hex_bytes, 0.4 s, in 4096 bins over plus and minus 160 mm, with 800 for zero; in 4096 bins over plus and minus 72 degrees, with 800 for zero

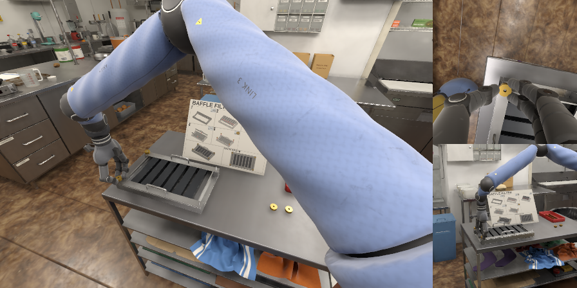R -410 570 561, 0 100 0, 19 0 98, 15, tips 0 -22 176, 15 15 178, -15 15 178. Head -9 35. Camera 635, 0 58 81, 100 0 0

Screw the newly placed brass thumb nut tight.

801800821801802BDFFFF8008147EE8008008008007EE7F4800800
